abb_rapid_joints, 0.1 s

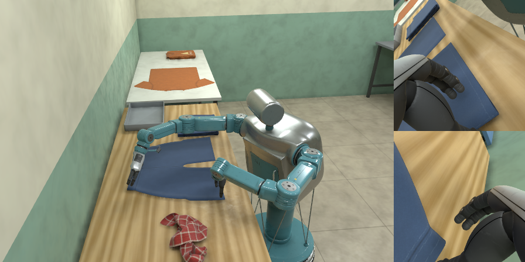R joints 111 36 -83 53 92 -55 -43, 785 -304 63, 29 -24 -93, 64 77 0, 60, tips 15 10 125, 21 84 126, 4 85 125. L joints 110 26 -82 94 121 -76 -54, 487 20 62, 0 0 -100, 50 87 0, 60, tips 15 -9 125, 21 -84 126, 4 -85 125. Torso joints 110. Base. Camera 1256 982 1018, -49 -74 -46, -82 57 -2
T_ROB_R: MoveAbsJ [111.3,36.2,-83.3,52.5,92.4,-55.0,-42.7], vmax, fine, tool0;
T_ROB_R: g_MoveTo 59.9;
T_ROB_R: Set_thumb [15.2,9.6,124.6];
T_ROB_R: Set_index [21.1,84.4,125.7];
T_ROB_R: Set_middle [4.2,84.5,125.4];
T_ROB_L: MoveAbsJ [110.5,26.0,-81.6,93.6,121.0,-75.7,-53.6], vmax, fine, tool0;
T_ROB_L: g_MoveTo 60.4;
T_ROB_L: Set_thumb [15.2,-9.0,124.6];
T_ROB_L: Set_index [21.1,-84.3,125.7];
T_ROB_L: Set_middle [4.2,-84.6,125.3];
Set_torso [110.0];
Set_base [0.0,0.0,0.0];

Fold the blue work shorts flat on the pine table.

T_ROB_R: MoveAbsJ [111.3,36.1,-83.2,52.4,92.5,-55.1,-43.0], vmax, fine, tool0;
T_ROB_R: g_MoveTo 59.0;
T_ROB_R: Set_thumb [15.2,10.9,124.6];
T_ROB_R: Set_index [21.1,83.5,125.7];
T_ROB_R: Set_middle [4.2,82.9,125.4];
T_ROB_L: MoveAbsJ [110.5,26.0,-81.6,93.7,121.0,-75.6,-53.5], vmax, fine, tool0;
T_ROB_L: g_MoveTo 59.7;
T_ROB_L: Set_thumb [15.3,-9.9,124.6];
T_ROB_L: Set_index [21.0,-83.4,125.7];
T_ROB_L: Set_middle [4.2,-83.0,125.3];
